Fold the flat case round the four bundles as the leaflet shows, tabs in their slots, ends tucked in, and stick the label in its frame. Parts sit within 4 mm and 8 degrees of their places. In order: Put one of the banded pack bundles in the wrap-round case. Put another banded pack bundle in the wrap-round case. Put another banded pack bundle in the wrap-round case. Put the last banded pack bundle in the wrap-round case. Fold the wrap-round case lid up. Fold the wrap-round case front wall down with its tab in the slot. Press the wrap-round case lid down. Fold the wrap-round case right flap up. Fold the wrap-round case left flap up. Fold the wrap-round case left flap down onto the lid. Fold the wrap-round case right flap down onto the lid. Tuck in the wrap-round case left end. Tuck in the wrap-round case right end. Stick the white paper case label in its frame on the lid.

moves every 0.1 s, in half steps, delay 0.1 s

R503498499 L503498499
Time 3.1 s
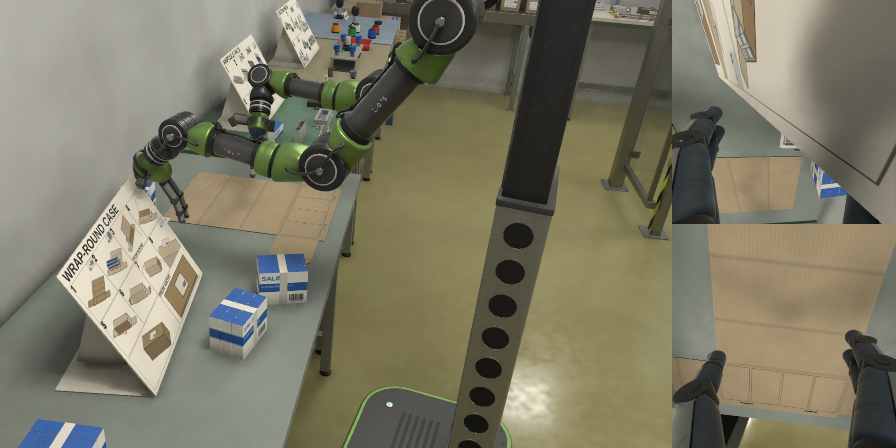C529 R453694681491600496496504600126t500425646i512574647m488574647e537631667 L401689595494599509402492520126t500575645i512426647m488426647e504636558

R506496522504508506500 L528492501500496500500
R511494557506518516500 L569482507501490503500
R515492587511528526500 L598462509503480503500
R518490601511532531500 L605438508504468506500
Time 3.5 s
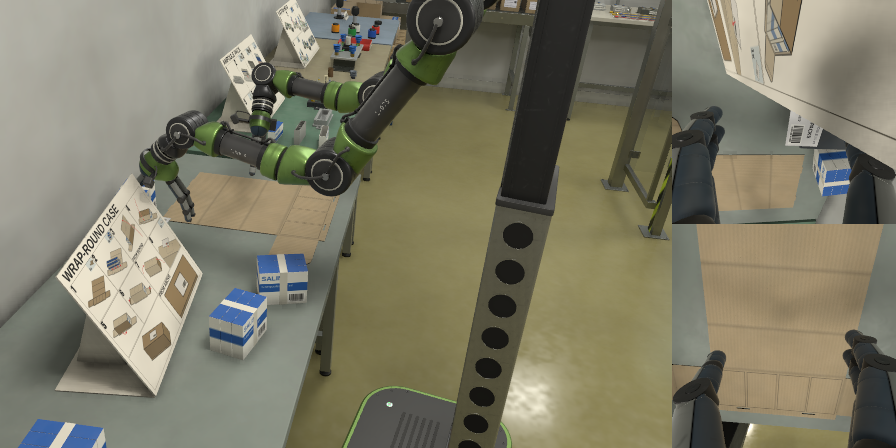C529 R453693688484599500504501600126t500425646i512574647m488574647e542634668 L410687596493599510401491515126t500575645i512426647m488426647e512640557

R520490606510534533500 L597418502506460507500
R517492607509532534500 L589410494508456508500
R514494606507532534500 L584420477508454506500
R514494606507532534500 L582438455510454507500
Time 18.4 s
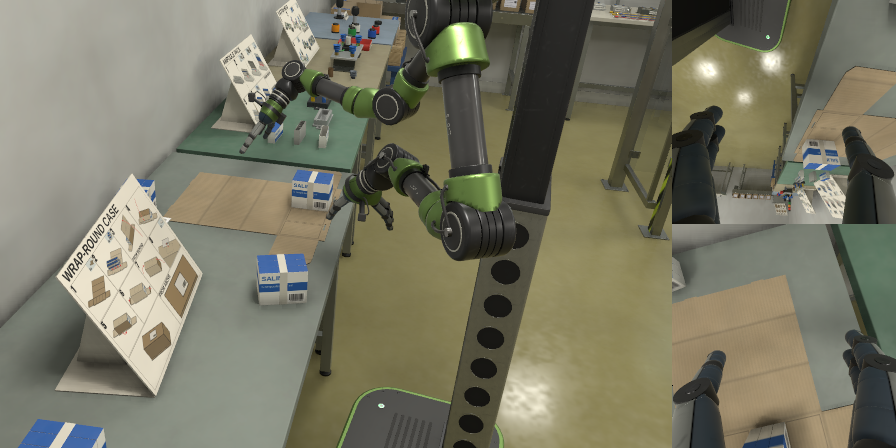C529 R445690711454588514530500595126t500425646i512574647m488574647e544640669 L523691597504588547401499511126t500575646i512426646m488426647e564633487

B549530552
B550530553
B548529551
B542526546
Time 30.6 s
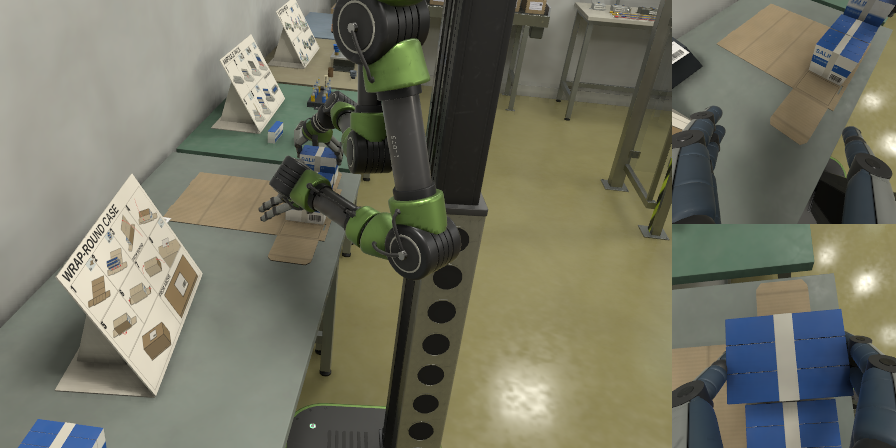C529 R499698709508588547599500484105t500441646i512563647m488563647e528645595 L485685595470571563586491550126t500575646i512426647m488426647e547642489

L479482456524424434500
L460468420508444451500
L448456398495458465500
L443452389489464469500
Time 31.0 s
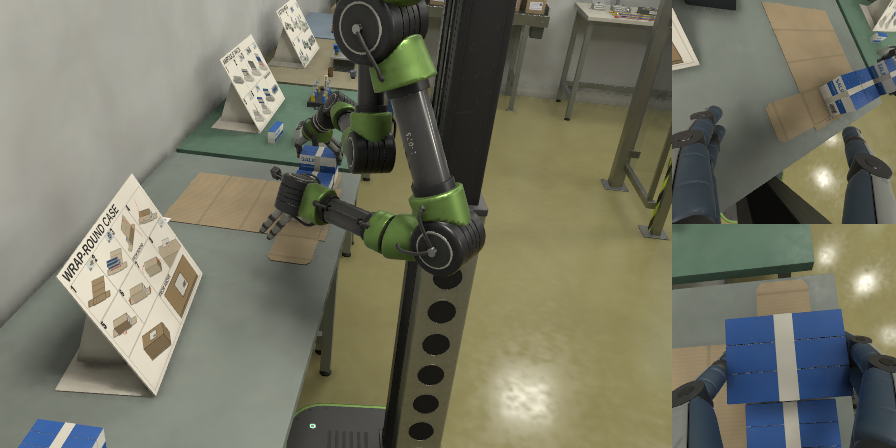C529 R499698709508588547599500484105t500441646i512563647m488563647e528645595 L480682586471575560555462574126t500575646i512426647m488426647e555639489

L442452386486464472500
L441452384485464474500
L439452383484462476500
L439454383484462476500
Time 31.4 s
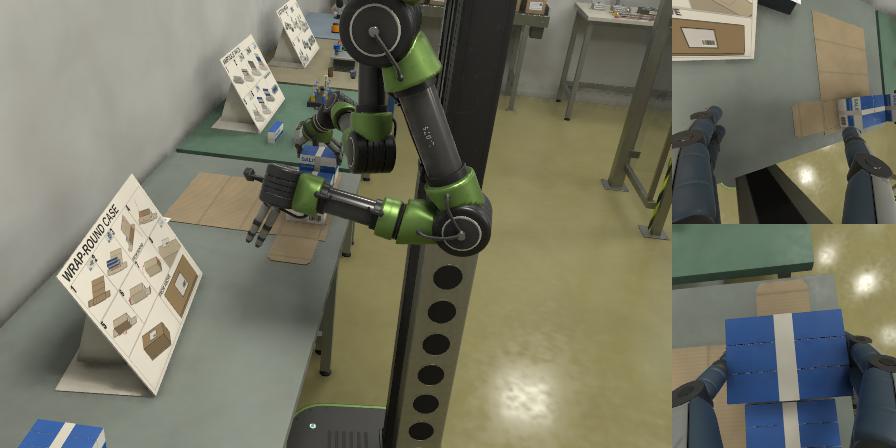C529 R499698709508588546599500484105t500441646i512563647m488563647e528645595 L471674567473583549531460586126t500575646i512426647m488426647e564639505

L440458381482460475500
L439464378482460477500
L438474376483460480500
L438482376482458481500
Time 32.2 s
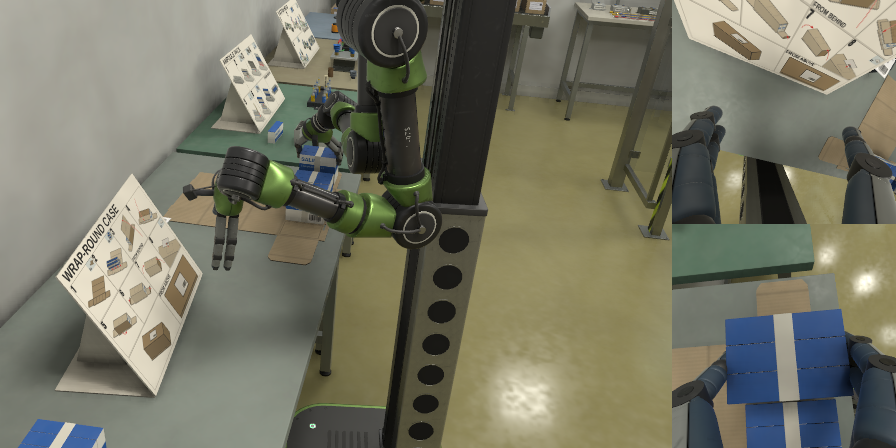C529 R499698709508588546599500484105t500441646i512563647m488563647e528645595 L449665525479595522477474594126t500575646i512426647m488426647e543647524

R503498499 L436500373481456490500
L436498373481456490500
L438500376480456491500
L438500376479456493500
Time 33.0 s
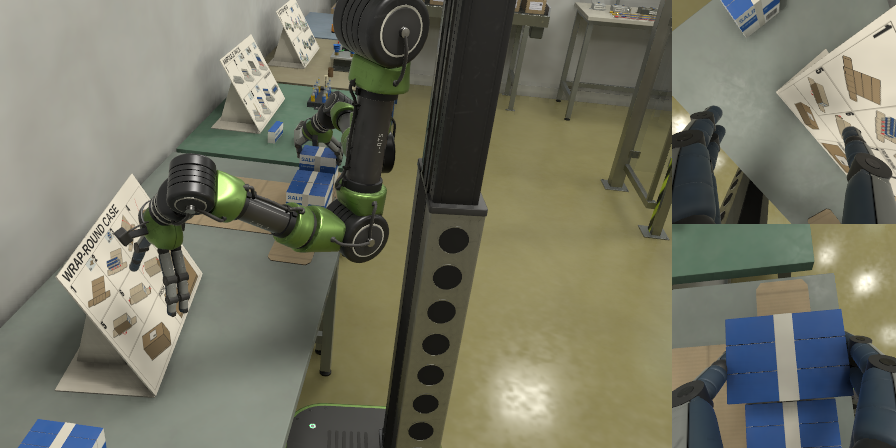C529 R499698709508588546599500484105t500441646i512563647m488563647e528645595 L428667482486599492430496572126t500575646i512426647m488426647e517650514

L441544384477456503500
L443550384477456503500
L444554387476456505500
L444554387475456507500
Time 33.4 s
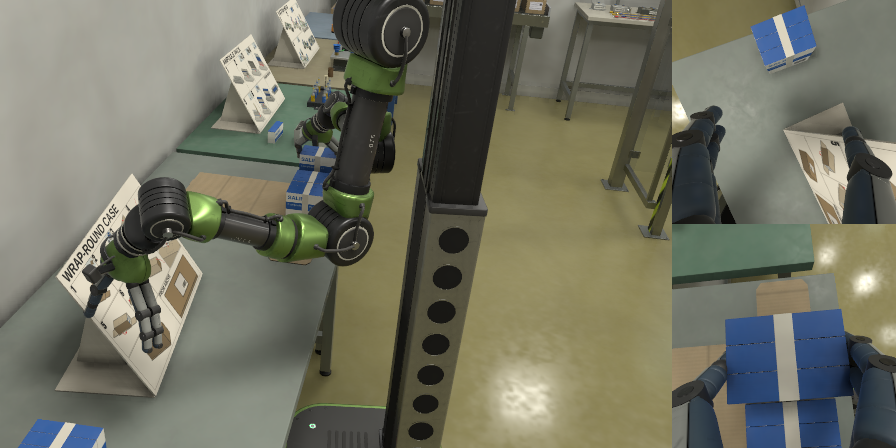C529 R499698709508588546599500484105t500441646i512563647m488563647e528645595 L418675462489597478414502551126t500575646i512426647m488426647e509649509

L443556389475458509500
L443556389474460511500
L443556389474460511500
L448550398476462511500
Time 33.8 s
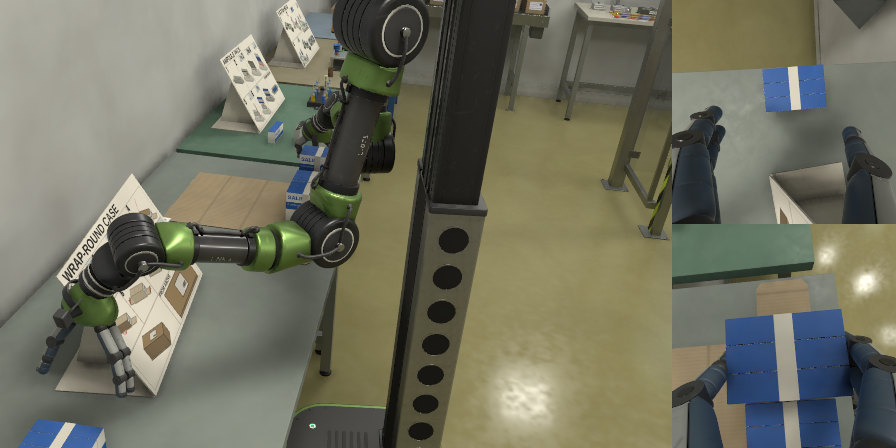C529 R499698709508588546599500484105t500441646i512563647m488563647e528645595 L407686440493592461403503523126t500575646i512426647m488426647e500647503

L462532430481476509500
hold
L493502491
L500498500
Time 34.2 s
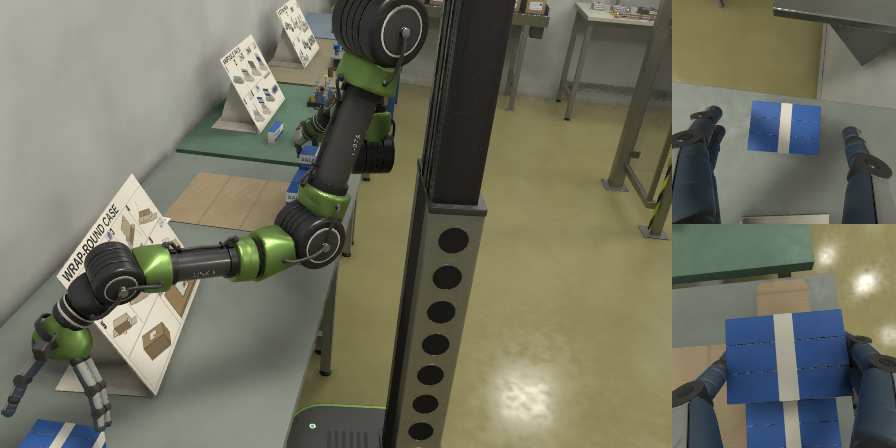C529 R499698708508588547599500484105t500441646i512563647m488563647e528645595 L402691431495589454401500512126t500575646i512426647m488426647e496646501

hold
hold
L500498500500500500500
hold
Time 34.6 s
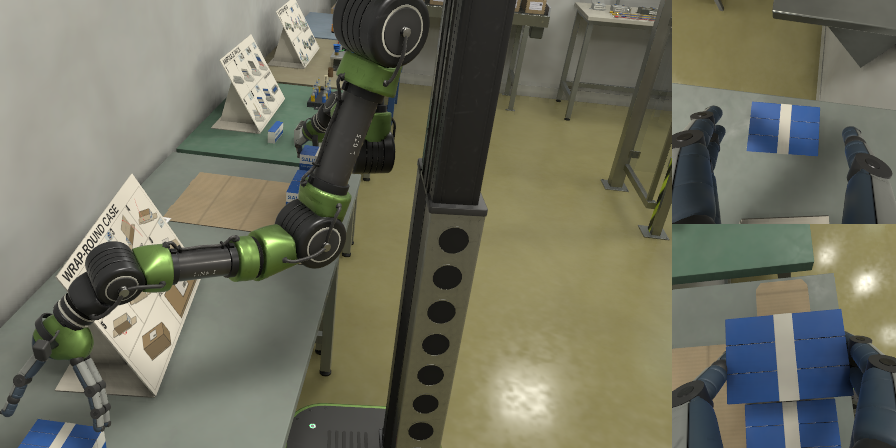C529 R499698709508588547599500484105t500441646i512563647m488563647e528645595 L402691431494588453401500513126t500575646i512426647m488426647e496646501

R501500503
R501500503
hold
hold
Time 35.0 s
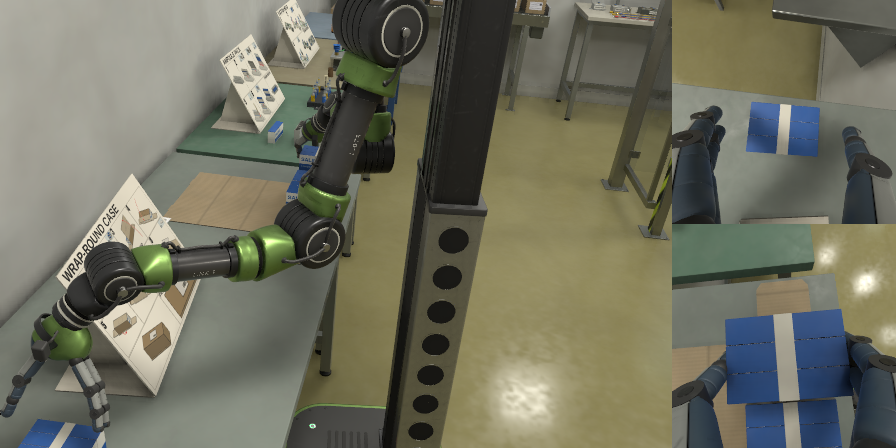C529 R499698709508588547599500484105t500441646i512563647m488563647e528645596 L402690431494588454401500513126t500575646i512426647m488426647e496646501

R498524484 L501528503
R497546471 L500556504
R496552468 L499578506
R500538480 L500580504
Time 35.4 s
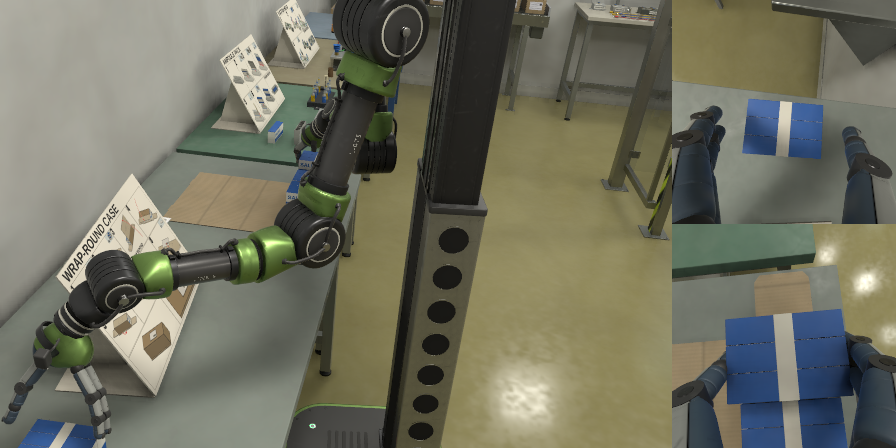C529 R499703706508588546599500484105t500441646i512563647m488563647e529644594 L402696431495588454401501513126t500575646i512426647m488426647e496646501

R501526492 L501570503499500502500
R503520499 L502554501
R502514501 L504532502
hold
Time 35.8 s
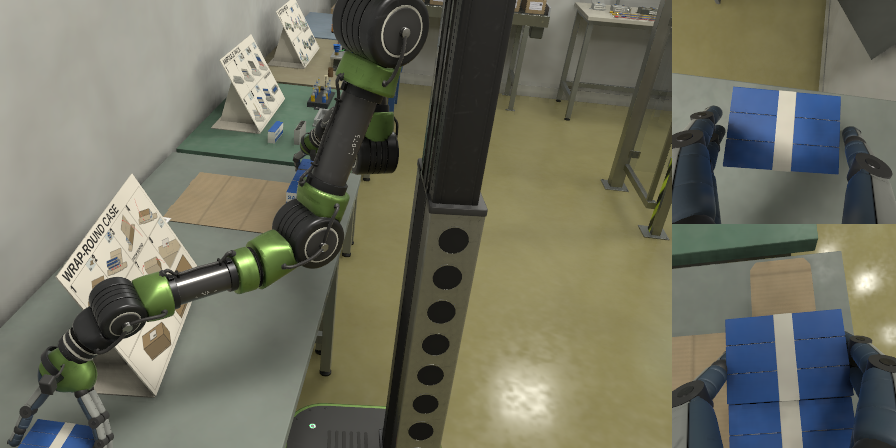C529 R498708704508588547599500484105t500441646i512563647m488563647e530644593 L402708432494588453401500512126t500575646i512426647m488426647e495646500

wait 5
L501496503
hold
hold
L501498503
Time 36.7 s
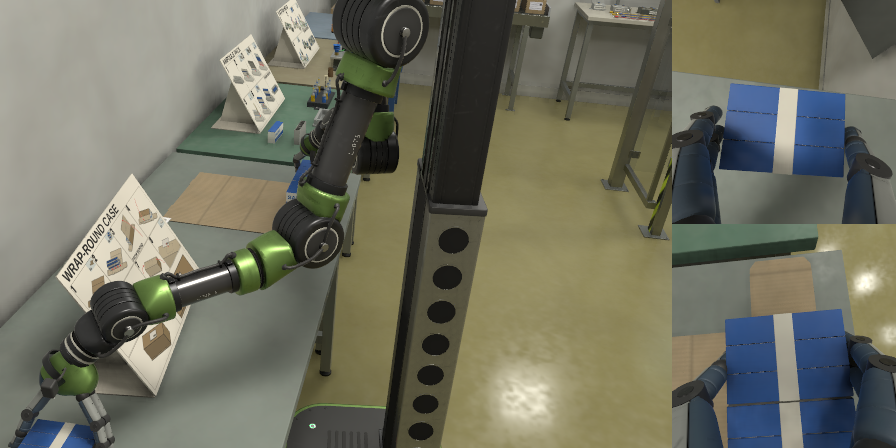C529 R498709704508588547599499484105t500441646i512563647m488563647e530644593 L402709432494588453401500513126t500576646i512426647m488426647e495646501

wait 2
R502502501t500530501i500467501m500474502
Rt500517503i500485503m500483504
Rt500502503i500495503m500496503
Rt500490501i500508501m500504501
Rt500486499i500507500m500509499
Ri500509498
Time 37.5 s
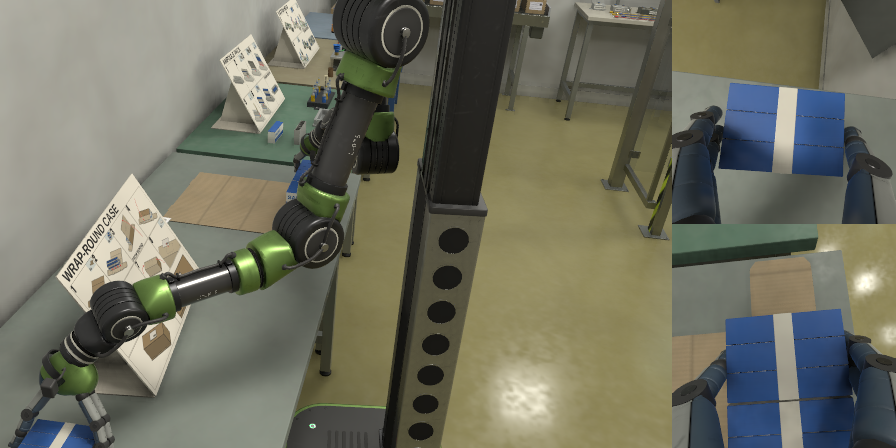C529 R498708704508588547599500484117t500433647i512567648m488567647e530644593 L402709432494588453401500513126t500576646i512426647m488426647e495646501

Rm500506499
hold
Rm500501500
Lt500491500i500509500m500508500
Lt500488500i500512500m500512500
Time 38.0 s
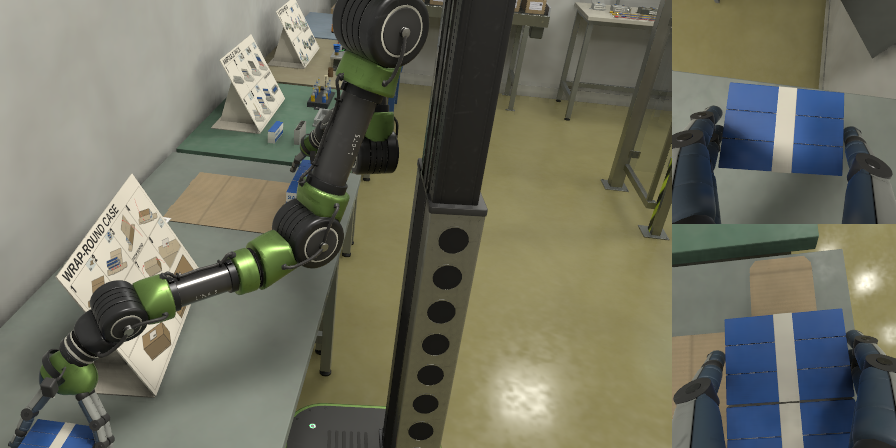C529 R498709704508588547599500484126t500425646i512574646m488575646e530644593 L402709432494588453401500513126t500575646i512426647m488427647e495646501

Lt500490499i500511499m500510499
Lt500505499i500510499m500509499
Lt500490503i500507502m500506502
Lt500472504i500516504m500514504
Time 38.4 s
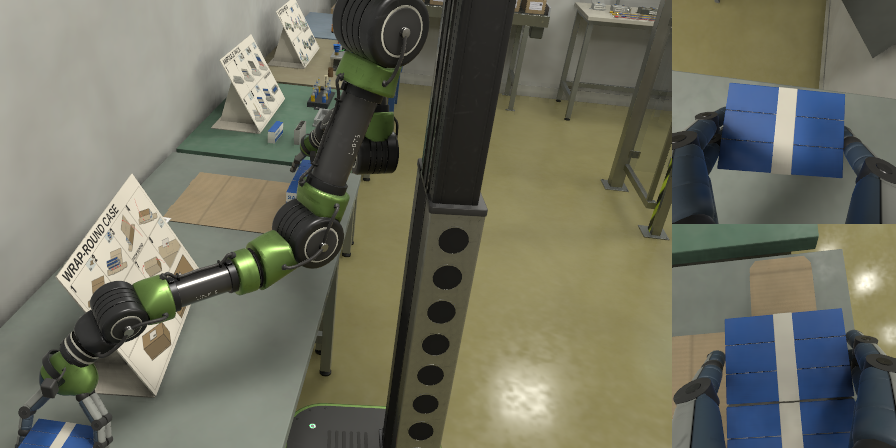C529 R498709704508588547599500484126t500425646i512574646m488575646e530644593 L402709432494588453401500513112t500567645i512439646m488438647e495646501

Lt500457501i500523503m500522503
Lt500464500i500528502m500527502
R502478501 L509480508501502498500i500533501m500532501
R502436501 L520446519502508494500
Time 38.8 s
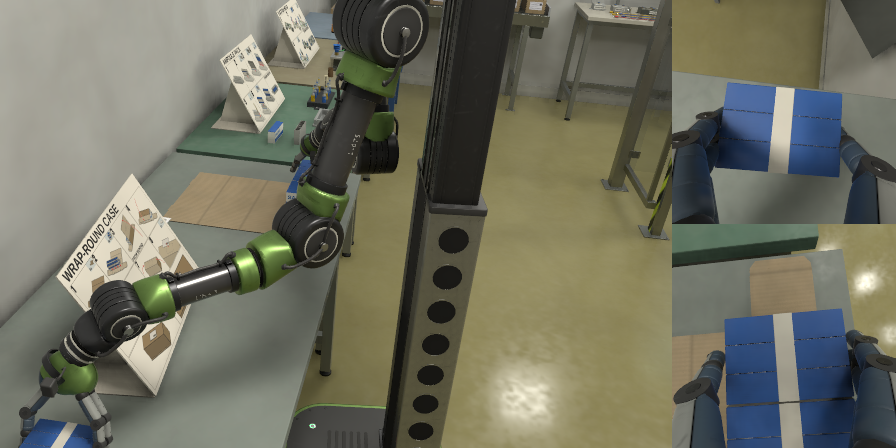C529 R498709704508588547599500484126t500425646i512574646m488575646e530644593 L402709432494588453401500513106t500559647i512437647m488437647e495646501

R503398503 L539430536504518491500
R503380503 L559440555508528486500
R505376504 L576464571510536482500
R504374502 L582482578510540481500
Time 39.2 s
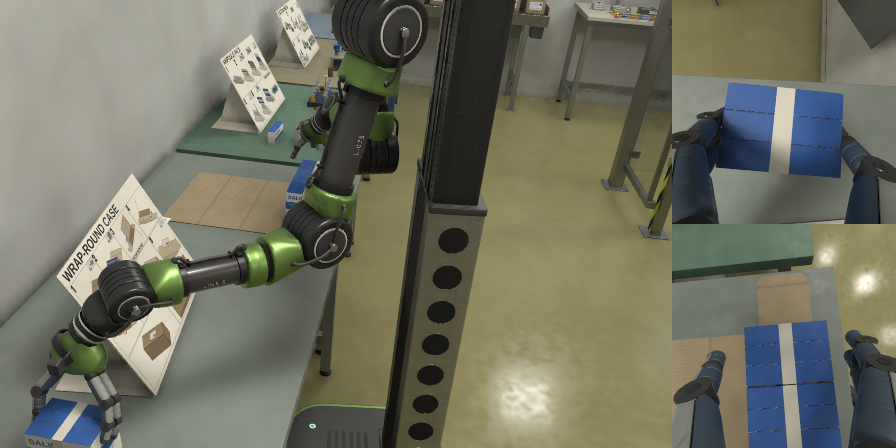C529 R498692704508588547599500484126t500425646i512574646m488575646e530643592 L408700439495590457403506524105t500560647i512438647m488438647e503648506

R504374502 L583490581511542479500
R502374501 L583494581513542479500
R502396501 L583496581512542481500
R502436501 L583496581512542481500
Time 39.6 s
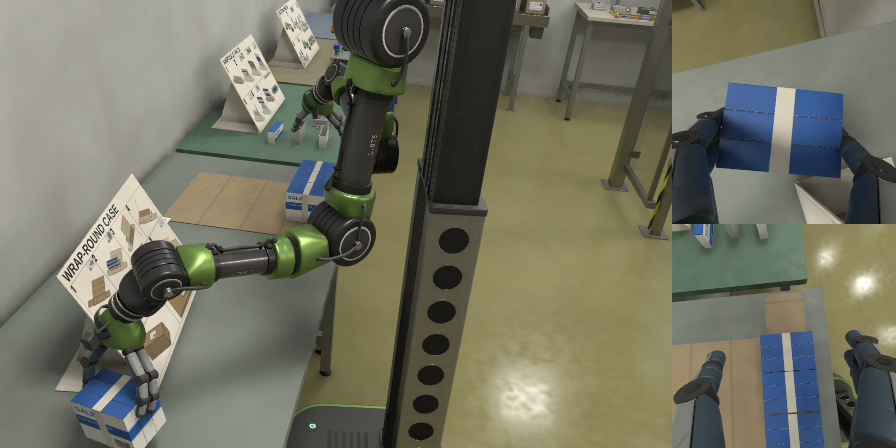C529 R498670704508588547599500484126t500425646i512574646m488575646e529645595 L422698453495593464413514547105t500560647i512438647m488438647e514650512

L585496582512544481500
R504494502 L586496580513544484500
L586498580513544484500
L583498581513544486500
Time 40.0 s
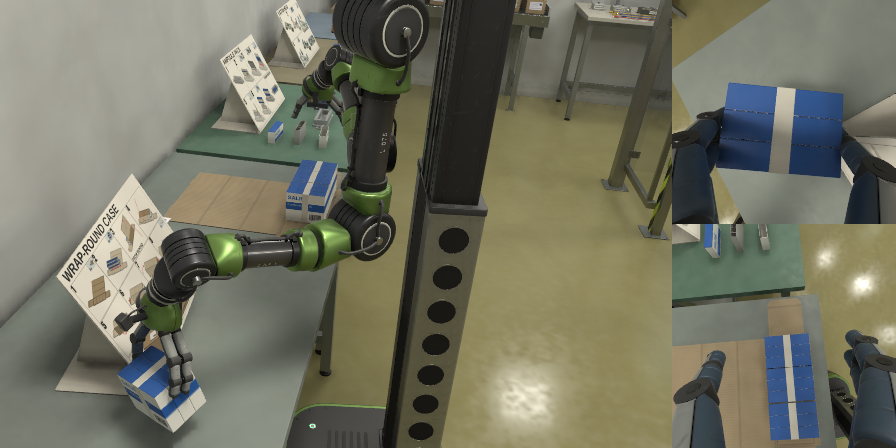C529 R498665704508588547599500484126t500425646i512574646m488575646e529645597 L434698465496596471427518566105t500560647i512438647m488438647e521650517

L579496586514544487500
L573496590514544487500
L564498595514544487500
L556498600514544488500
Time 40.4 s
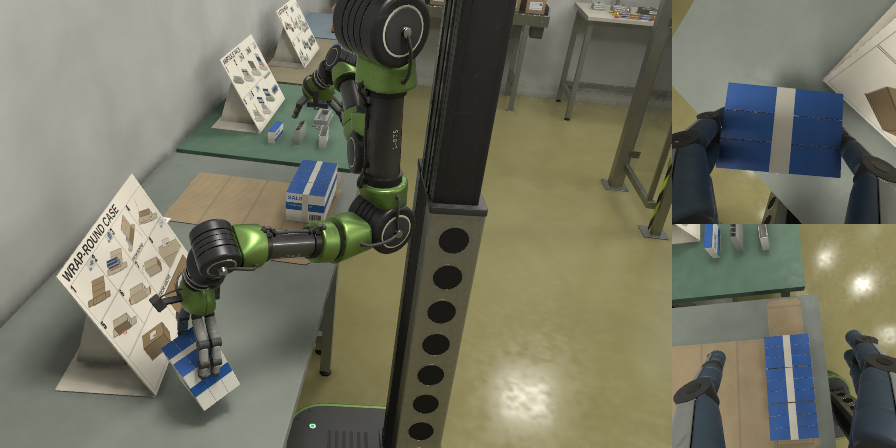C529 R498665704508588547599500484126t500425646i512574646m488575646e529645597 L448698479497598479448517584105t500560647i512438647m488438647e531650523

L547498605514546488500
L539498608515546491500
L531498611515546491500
L529500612514544493500
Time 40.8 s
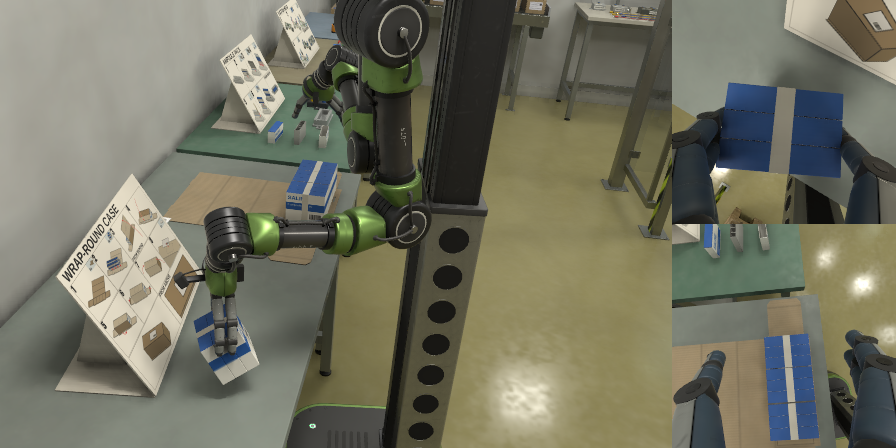C529 R498665704508588547599500484126t500425646i512574646m488575646e529645597 L457698500499599488477512597105t500560647i512438647m488438647e540648525

L527500611516544494500
L527500611515546495500
L527498611517546496500
L527498611517546496500
